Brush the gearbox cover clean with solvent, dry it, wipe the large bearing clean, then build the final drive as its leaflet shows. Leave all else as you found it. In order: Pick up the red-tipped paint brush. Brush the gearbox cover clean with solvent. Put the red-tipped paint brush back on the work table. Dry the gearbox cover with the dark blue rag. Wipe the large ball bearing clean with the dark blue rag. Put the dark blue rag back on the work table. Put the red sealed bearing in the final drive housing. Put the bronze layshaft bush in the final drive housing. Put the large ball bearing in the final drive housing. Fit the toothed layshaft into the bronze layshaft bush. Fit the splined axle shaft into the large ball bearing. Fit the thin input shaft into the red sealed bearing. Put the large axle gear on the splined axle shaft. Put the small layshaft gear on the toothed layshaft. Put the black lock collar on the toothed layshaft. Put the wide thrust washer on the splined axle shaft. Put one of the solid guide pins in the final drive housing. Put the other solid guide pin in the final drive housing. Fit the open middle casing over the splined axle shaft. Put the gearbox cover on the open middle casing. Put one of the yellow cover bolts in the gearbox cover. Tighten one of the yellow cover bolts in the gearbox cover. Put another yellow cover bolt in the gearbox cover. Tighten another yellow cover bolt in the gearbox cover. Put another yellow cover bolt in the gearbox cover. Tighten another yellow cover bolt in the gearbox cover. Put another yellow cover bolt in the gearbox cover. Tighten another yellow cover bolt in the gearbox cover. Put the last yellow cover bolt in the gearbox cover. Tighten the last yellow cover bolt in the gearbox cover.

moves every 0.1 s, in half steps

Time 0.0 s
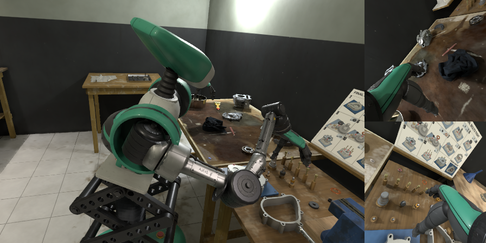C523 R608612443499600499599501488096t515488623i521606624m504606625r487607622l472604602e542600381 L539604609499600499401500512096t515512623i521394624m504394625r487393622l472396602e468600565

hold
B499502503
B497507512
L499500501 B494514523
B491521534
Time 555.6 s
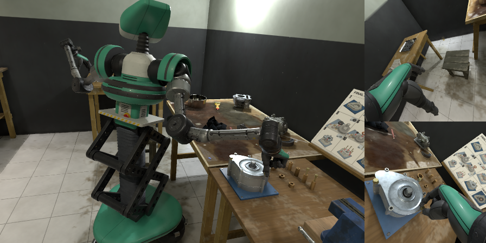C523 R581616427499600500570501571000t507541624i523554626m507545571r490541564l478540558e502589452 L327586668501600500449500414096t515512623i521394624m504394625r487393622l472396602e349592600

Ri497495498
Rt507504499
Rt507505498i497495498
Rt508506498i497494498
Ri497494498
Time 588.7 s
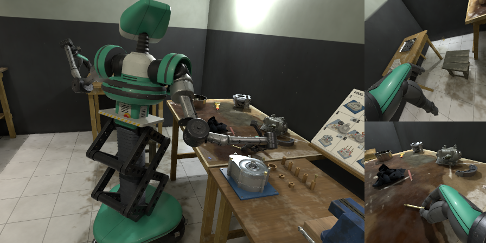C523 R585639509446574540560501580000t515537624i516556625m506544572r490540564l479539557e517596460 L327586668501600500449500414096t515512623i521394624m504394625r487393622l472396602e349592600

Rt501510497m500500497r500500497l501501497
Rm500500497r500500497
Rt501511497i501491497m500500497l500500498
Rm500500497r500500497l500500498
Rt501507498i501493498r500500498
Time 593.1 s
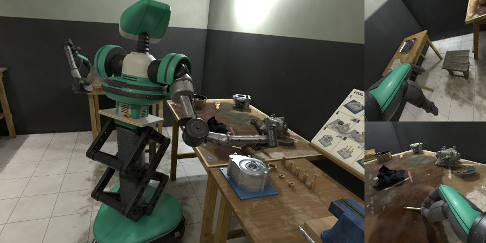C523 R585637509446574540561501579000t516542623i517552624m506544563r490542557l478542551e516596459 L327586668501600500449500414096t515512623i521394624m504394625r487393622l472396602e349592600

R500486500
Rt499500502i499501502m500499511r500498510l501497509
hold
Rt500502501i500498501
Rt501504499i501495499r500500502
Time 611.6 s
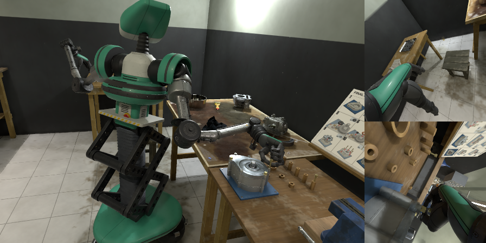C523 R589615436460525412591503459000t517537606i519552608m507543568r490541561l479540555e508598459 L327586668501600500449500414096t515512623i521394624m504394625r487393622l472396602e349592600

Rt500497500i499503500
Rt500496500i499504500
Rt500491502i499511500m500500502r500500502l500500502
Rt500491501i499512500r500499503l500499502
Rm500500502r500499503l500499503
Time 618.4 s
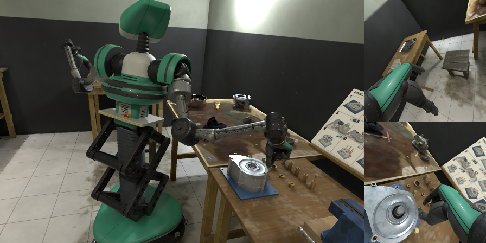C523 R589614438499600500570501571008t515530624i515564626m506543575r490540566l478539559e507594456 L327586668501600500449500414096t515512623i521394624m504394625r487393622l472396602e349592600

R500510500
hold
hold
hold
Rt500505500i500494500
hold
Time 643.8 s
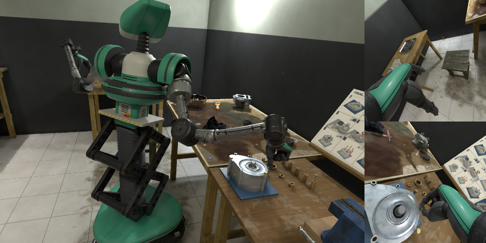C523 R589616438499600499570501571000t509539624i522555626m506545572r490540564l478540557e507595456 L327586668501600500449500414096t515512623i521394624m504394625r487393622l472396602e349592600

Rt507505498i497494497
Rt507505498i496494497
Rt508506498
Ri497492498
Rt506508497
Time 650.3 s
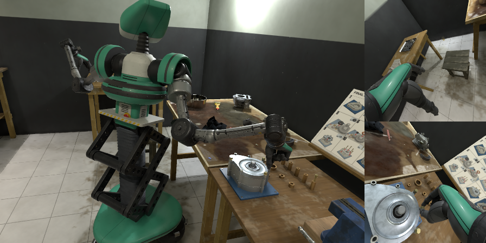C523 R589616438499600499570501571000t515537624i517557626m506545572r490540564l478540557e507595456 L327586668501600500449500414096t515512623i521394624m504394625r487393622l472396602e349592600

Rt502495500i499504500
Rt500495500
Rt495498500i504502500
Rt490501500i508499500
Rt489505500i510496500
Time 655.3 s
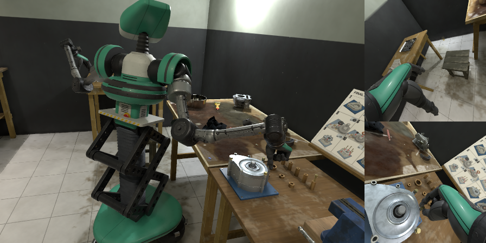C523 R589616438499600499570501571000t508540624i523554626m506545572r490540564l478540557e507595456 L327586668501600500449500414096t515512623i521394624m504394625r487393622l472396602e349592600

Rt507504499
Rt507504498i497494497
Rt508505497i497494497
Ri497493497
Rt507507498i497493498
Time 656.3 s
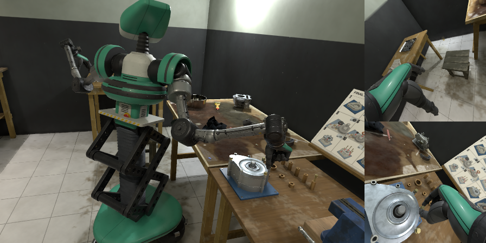C523 R589616438499600499570501571003t516534624i516560626m506545572r490540564l478540557e507595456 L327586668501600500449500414096t515512623i521394624m504394625r487393622l472396602e349592600

Rt496497500i503502500
Rt492501500i508499500
Rt489504500i510496500
Rt492506500i507495500
Rt498507500i502494500
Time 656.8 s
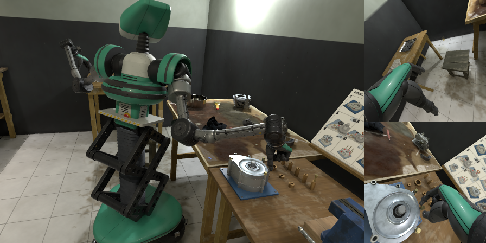C523 R589616438499600499570501571000t505536624i526557626m506545572r490540564l478540557e507595456 L327586668501600500449500414096t515512623i521394624m504394625r487393622l472396602e349592600

Rt504508499i497492499
Rt507508499i495491498
Rt507504499i496494498
hold
Rt507504499i498495498
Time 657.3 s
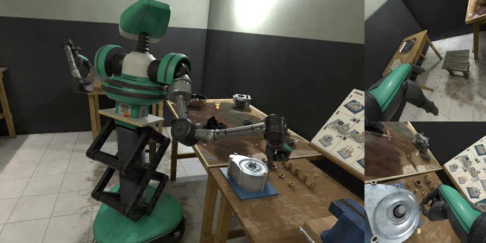C523 R589616438499600499570501571000t508540624i522554626m506545572r490540564l478540557e507595456 L327586668501600500449500414096t515512623i521394624m504394625r487393622l472396602e349592600

Ri497495498
Rt507505498i497494497
Rt508505498i497493497
Ri497493497
Rt507507497i498492497
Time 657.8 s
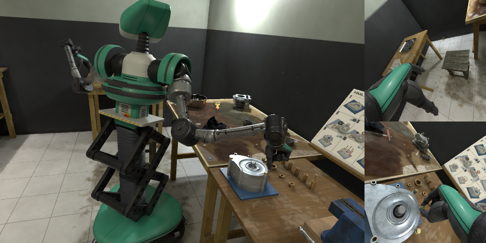C523 R589616438499600499570501571000t513537624i517557626m506545572r490540564l478540557e507595456 L327586668501600500449500414096t515512623i521394624m504394625r487393622l472396602e349592600

hold
Rt503499500i499500500
Rt502496500i499503500
Rt501495500i499504500
Rt498496500i501503500
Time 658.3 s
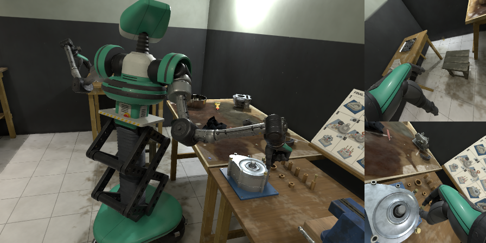C523 R589616438499600499570501571005t516533624i516560626m506545572r490540564l478540557e507595456 L327586668501600500449500414096t515512623i521394624m504394625r487393622l472396602e349592600

Rt493499500i506500500
Rt490503500i510497500
Rt490506500i509495500
Rt495506500i504494499
Rt502507499i499493498
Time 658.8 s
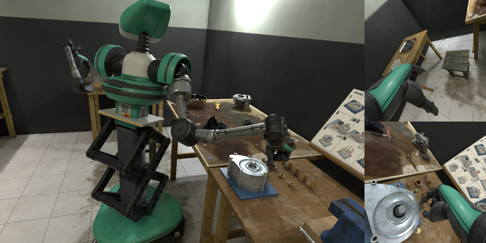C523 R589616438499600499570501571000t504537624i526555626m506545572r490540564l478540557e507595456 L327586668501600500449500414096t515512623i521394624m504394625r487393622l472396602e349592600

R500500500t507509499i496492498
Rt508508499i496492498
Rt507504500i497495499
Ri497495498
Rt507504499i497495498
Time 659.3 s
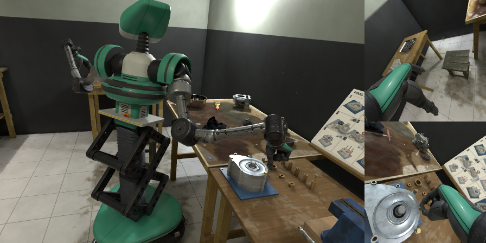C523 R589616438499600499570501571000t508540624i522555626m506545572r490540564l478540557e507595456 L327586668501600500449500414096t515512623i521394624m504394625r487393622l472396602e349592600

Rt507504498i497494497
Rt508505497i497494497
Ri497493497
Rt507507497i497493497
Rt506507498
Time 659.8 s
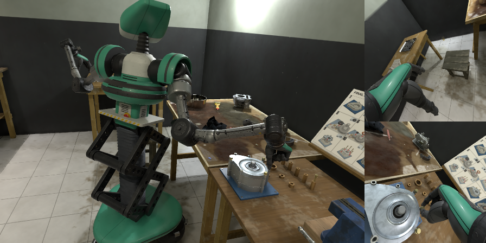C523 R589616438499600499570501571000t513537624i517557626m506545572r490540564l478540557e507595456 L327586668501600500449500414096t515512623i521394624m504394625r487393622l472396602e349592600

Rt506508498
Rt502497500i499502500
Rt502495500i499504500
Rt500495500i500504500
Rt495497500i504502500
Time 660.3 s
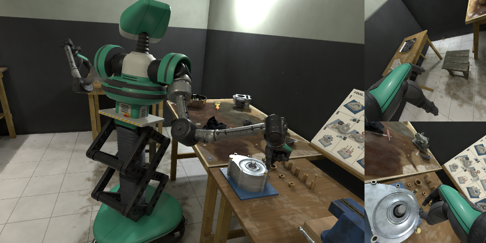C523 R589616438499600499570501571006t516532624i516561626m506545572r490540564l478540557e507595456 L327586668501600500449500414096t515512623i521394624m504394625r487393622l472396602e349592600

Rt491501500i509499500
Rt489505500i510496500
Rt493506500i506494500
Rt499507499i501493499
Rt505508499i497492498
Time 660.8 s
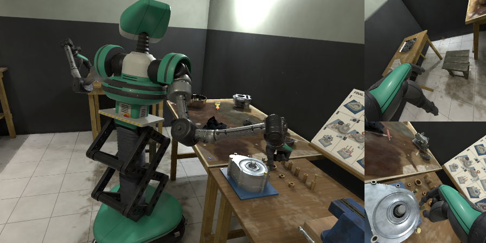C523 R589616438499600499570501571000t505539623i526554626m506545572r490540564l478540557e507595456 L327586668501600500449500414096t515512623i521394624m504394625r487393622l472396602e349592600

Rt507509499i495491498
R500500500t507504500i496494499
Ri497495498
Rt507504499
Rt507505498i497495497
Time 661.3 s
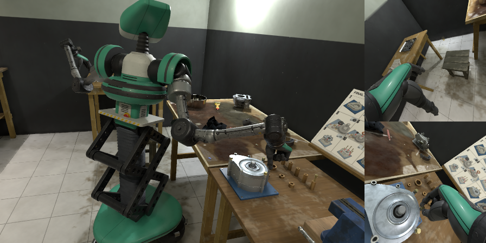C523 R589616438499600499570501571000t508539624i522555626m506545572r490540564l478540557e506595456 L327586668501600500449500414096t515512623i521394624m504394625r487393622l472396602e349592600

Rt508505498
Ri497493498
Rt508506498i497492498
hold
hold
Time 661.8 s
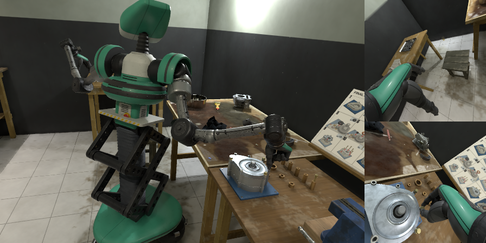C523 R589616438499600499570501571000t514537624i516557627m506545572r490540564l478540557e507595456 L327586668501600500449500414096t515512623i521394624m504394625r487393622l472396602e349592600

Rt503499499i499500499
Rt502496499i499504499
Rt501495500
Rt497496500i502503499
Rt493500500i507500500
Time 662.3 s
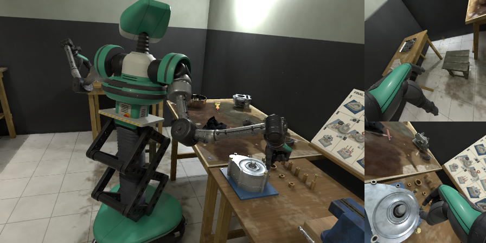C523 R589616438499600499570501571006t514532624i517561625m506545572r490540564l478540557e507595456 L327586668501600500449500414096t515512623i521394624m504394625r487393622l472396602e349592600

Rt490504500i510497500
Rt491505500i509495500
Rt496506500i503494500
Rt503507499i498493499
Rt507509499i495491498
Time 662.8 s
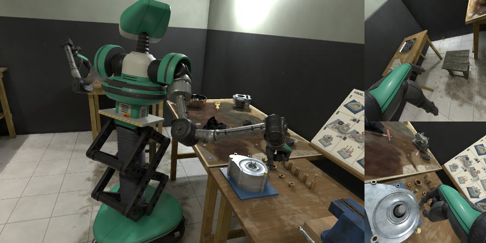C523 R589616438499600499570501571000t507540623i525554626m506545572r490540564l478540557e506595456 L327586668501600500449500414096t515512623i521394624m504394625r487393622l472396602e349592600

Rt508505500
Ri497495499
Rt506504499
Rt507505499i497494498
Rt507505498i497494497
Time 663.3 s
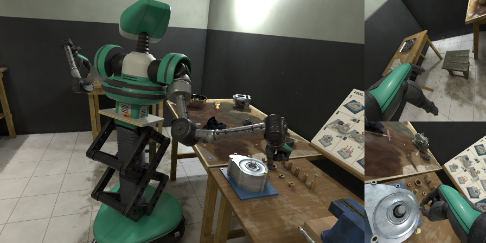C523 R589616438499600499570501571000t509539624i521555627m506545572r490540564l478540557e507595456 L327586668501600500449500414096t515512623i521394624m504394625r487393622l472396602e349592600

Rt507505498i496494497
Rt508506497i497493497
Ri498492497
hold
Rt503499500i499500500
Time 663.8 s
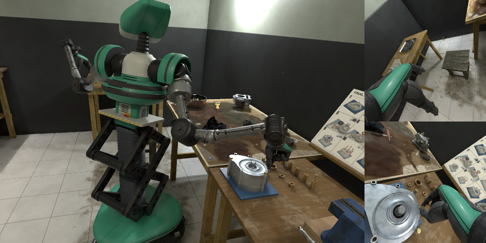C523 R589616438499600499570501571000t514537624i517557626m506545572r490540564l478540557e507595456 L327586668501600500449500414096t515512623i521394624m504394625r487393622l472396602e349592600

Rt502497500i499502500
Rt502495500i499504500
Rt499496500i501503499
Rt494498500i505501500
Rt490502500i509498500
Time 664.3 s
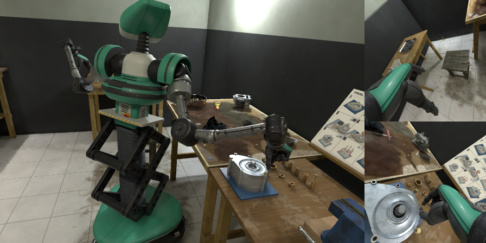C523 R589616438499600499570501571006t512532624i519561626m506545572r490540564l478540557e506595456 L327586668501600500449500414096t515512623i521394624m504394625r487393622l472396602e349592600

Rt489505500i509495500
Rt494507500i505494500
Rt501508500i500493499
Rt506509499i496492498
Rt507508499i495492498
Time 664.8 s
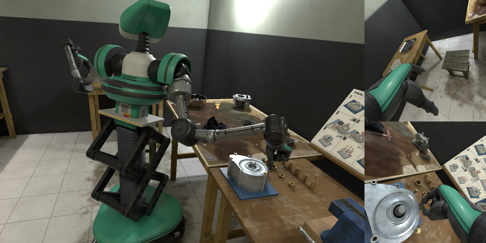C523 R589616438499600499570501571000t507541624i524553626m506545572r490540564l478540557e507595456 L327586668501600500449500414096t515512623i521394624m504394625r487393622l472396602e349592600

R500500500t507504499i497495498
Ri498495498
Rt507504499i497495498
Rt507504498
Rt508505498i497494497
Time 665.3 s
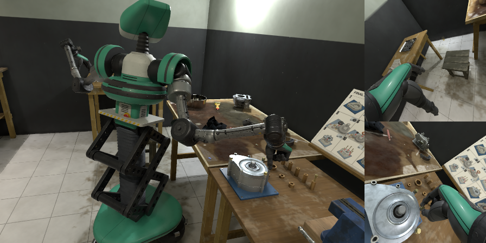C523 R589616438499600499570501571000t510538624i521556626m506545572r490540564l478540557e506595456 L327586668501600500449500414096t515512623i521394624m504394625r487393622l472396602e349592600

Ri497493497
Rt507507498i497493497
Rt507507497
hold
Rt501496500i499504500
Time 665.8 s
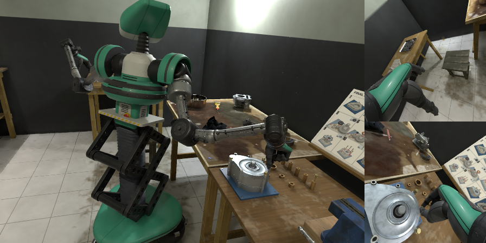C523 R589616438499600499570501571000t516539623i516555626m506545572r490540564l478540557e506595456 L327586668501600500449500414096t515512623i521394624m504394625r487393622l472396602e349592600

Rt501493501i499506501
Rt500493500i499506500
Rt496496500i503503500
Rt491500500i507499500
Rt489504500i510496500
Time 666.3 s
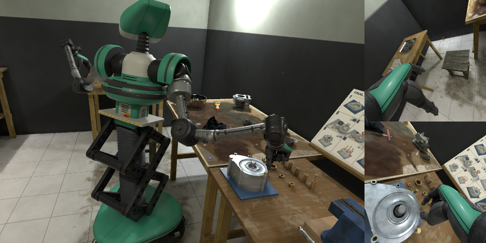C523 R589617438499600499570501571005t510532624i521560626m506545572r490540564l478540557e506595456 L327586668501600500449500414096t515512623i521394624m504394625r487393622l472396602e349592600

Rt492506500i507494500
Rt498507500i502494500
Rt504508500i497493499
Rt507509499i495491498
Rt508505499i497494498
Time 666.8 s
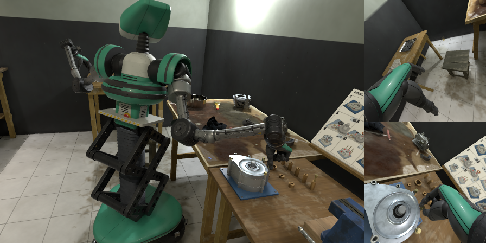C523 R589616438499600499570501571000t507541624i523554626m506545572r490540564l478540557e506595456 L327586668501600500449500414096t515512623i521394624m504394625r487393622l472396602e349592600

Ri498495498
Ri498495498
Rt507505499i497494498
Rt507505498i496494497
Rt507505498
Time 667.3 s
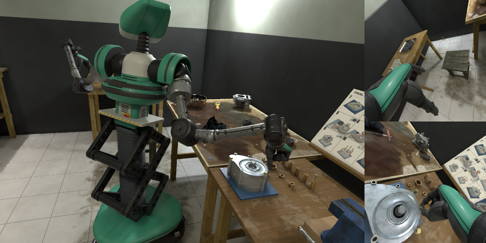C523 R589616438499600499570501571000t510538624i520556626m506545572r490540564l478540557e507595456 L327586668501600500449500414096t515512623i521394624m504394625r487393622l472396602e349592600

Rt507506498i497492497
Rt507507497i498492497
hold
Rt503499500i499500500
Rt502496500i500503500
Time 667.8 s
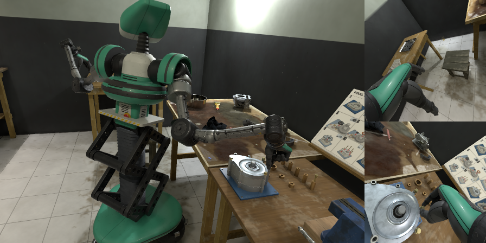C523 R589617438499600499570501571001t515536624i516558626m506545572r490540564l478540557e506595456 L327586668501600500449500414096t515512623i521394624m504394625r487393622l472396602e349592600

Rt501495500i499504500
Rt498496500i502503500
Rt493499500i506500500
Rt490503500i510497500
Rt490506500i509495500
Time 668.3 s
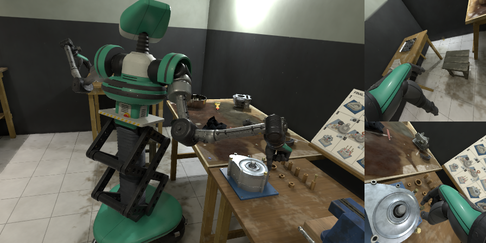C523 R589616438499600499570501571004t508533624i524559626m506545572r490540564l478540557e506595456 L327586668501600500449500414096t515512623i521394624m504394625r487393622l472396602e349592600

R500500500t495506500i504494499
Rt502507499i499493498
Rt507509499i496491498
Rt507508499i495492498
Rt506504500i496495499
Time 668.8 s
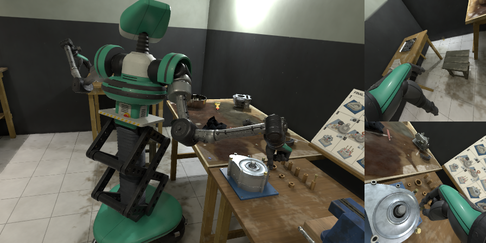C523 R589616438499600499570501571000t507541624i523553626m506545572r490540564l478540557e506595456 L327586668501600500449500414096t515512623i521394624m504394625r487393622l472396602e349592600

Rt507504499
Ri498495498
Rt507505498i497494497
Rt508505498
Ri497493497
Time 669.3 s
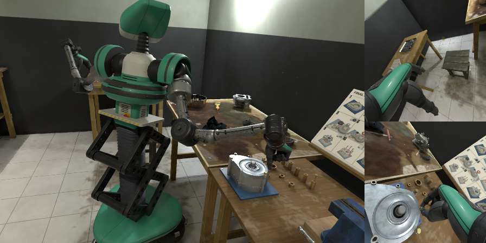C523 R589616438499600499570501571000t513540624i519554625m506545572r490540564l478540557e506595456 L327586668501600500449500414096t515512623i521394624m504394625r487393622l472396602e349592600

Rt506506498
Rt505505498i498494498
hold
Rt502495500i498504500
Rt501493500i499506500
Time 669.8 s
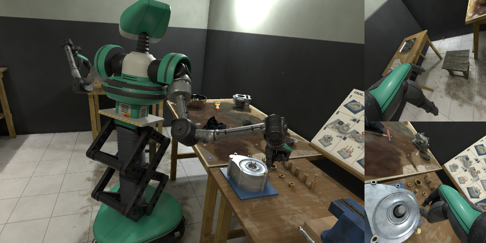C523 R589617438499600499570501571000t515536624i516558626m506545572r490540564l478540557e506595456 L327586668501600500449500414096t515512623i521394624m504394625r487393622l472396602e349592600

Rt500494500i500505500
Rt495497500i504502500
Rt491502500i508499500
Rt490505500i510496500
Rt493506500i506495500
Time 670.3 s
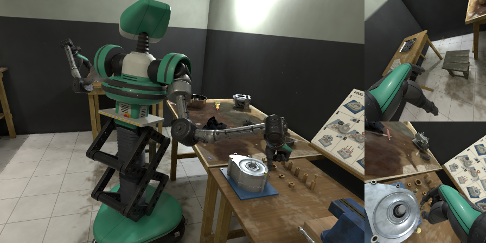C523 R589617438499600499570501571002t506535624i525558626m506545572r490540564l478540557e506595456 L327586668501600500449500414096t515512623i521394624m504394625r487393622l472396602e349592600

Rt499507499i501493499
Rt505508499i497492498
Rt508508499i496491498
Rt507504500i496494499
hold
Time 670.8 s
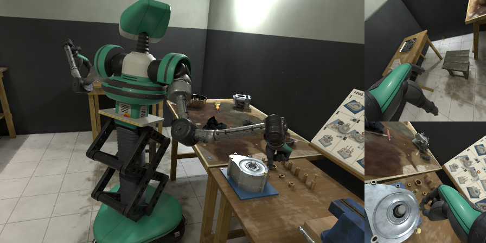C523 R589616438499600499570501571000t508540624i523554627m506545572r490540564l478540557e506595456 L327586668501600500449500414096t515512623i521394624m504394625r487393622l472396602e349592600

Rt507504499
Rt507505498i497494497
Rt508505498
Ri497493497
Rt508506498i497493497
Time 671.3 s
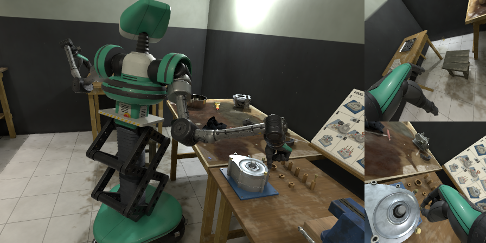C523 R589616438499600499570501571000t513540623i519553625m506545572r490540564l478540557e506595456 L327586668501600500449500414096t515512623i521394624m504394625r487393622l472396602e349592600

hold
Rt505505498
Rt501496500i499503500
Rt499492501i499507501
Ri499507501
